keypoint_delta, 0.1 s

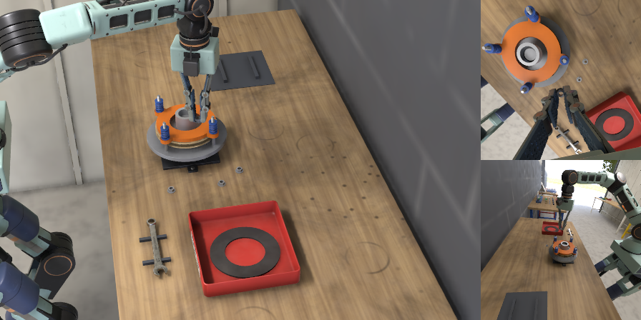R -104 1050 1472, 0 100 1, 99 0 -17, 12. Base. Camera 1231, 0 63 78, 100 1 0

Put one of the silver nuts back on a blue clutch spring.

R504500555509500489489500512 B500500500
